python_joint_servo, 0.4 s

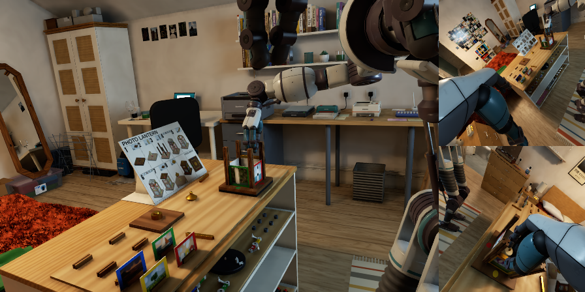R joints -26 70 28 90 111 -77 -88, 402 -662 178, 2 -1 -100, 33 94 0, 25, tips 21 35 153, 34 80 154, 9 80 155. L joints 90 127 -56 135 132 -72 -33, 247 454 572, 0 0 -100, -71 70 0, 119, tips 22 14 152, 30 -130 154, 6 -130 154. Torso joints 558. Base. Camera 294 758 568, 17 -95 -25, -98 -16 -8
right.servo_j([-0.448, 1.229, 0.492, 1.563, 1.938, -1.337, -1.533])
right.gripper.move(0.025)
right.move_thumb(0.021, 0.035, 0.153)
right.move_index(0.034, 0.080, 0.154)
right.move_middle(0.009, 0.080, 0.155)
left.servo_j([1.565, 2.214, -0.975, 2.358, 2.312, -1.261, -0.568])
left.gripper.move(0.119)
left.move_thumb(0.022, 0.014, 0.152)
left.move_index(0.030, -0.130, 0.154)
left.move_middle(0.006, -0.130, 0.154)
torso.move(0.558)
base.move(0.000, 0.000, 0.000)

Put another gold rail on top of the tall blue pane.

right.servo_j([-0.477, 1.243, 0.630, 1.564, 1.944, -1.419, -1.439])
right.move_thumb(0.022, 0.035, 0.153)
left.servo_j([1.562, 2.211, -0.974, 2.360, 2.310, -1.259, -0.564])
